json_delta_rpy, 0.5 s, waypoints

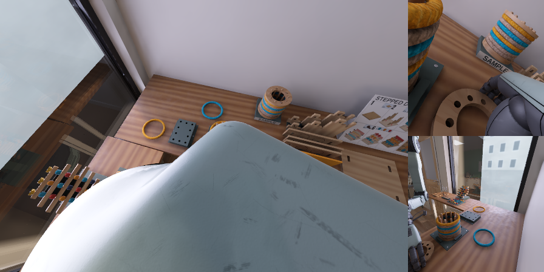R -18 -471 828, 0 -2 -100, 4 -100 2, 115, tips 19 -33 137, 27 139 141, 5 140 142, -16 137 139. Base. Head -57 64. Camera 63 -52 1672, 24 -37 -90, -84 -54 0

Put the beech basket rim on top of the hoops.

{"arm": {"position": {"x": 0.1, "y": 1.3, "z": -2.4}, "rotation": {"roll": 0.3, "pitch": -0.1, "yaw": 0.0}, "thumb": {"thumb_x": -0.3, "thumb_y": 10.7, "thumb_z": 4.1}, "index": {"index_x": 0.1, "index_y": -6.7, "index_z": 3.0}, "middle": {"middle_x": 0.0, "middle_y": -3.9, "middle_z": 0.2}, "ring": {"ring_x": 0.0, "ring_y": -3.4, "ring_z": 1.7}}}
